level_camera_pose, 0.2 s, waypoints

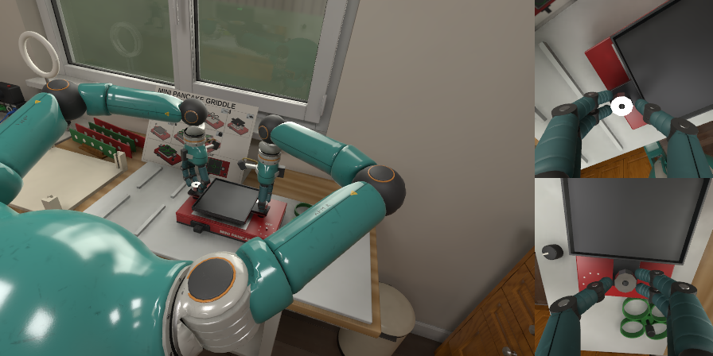R 46 527 640, 0 100 0, 14 0 99, 31, tips 0 -25 146, 12 23 146, -12 24 146. L -160 528 701, 0 100 0, 68 -1 -73, 31, tips 0 24 146, 12 -23 147, -12 -24 147. Base. Camera 636, 6 56 82, 99 -11 0
R511632410500600500514500599031t500500500i500500500m500500500 L460632425500600500568499427031t500500500i500500500m500500500 B500500500

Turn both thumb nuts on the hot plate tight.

R512632410500600500463500593031t500501500 L460632425500600499595500470031i500501500
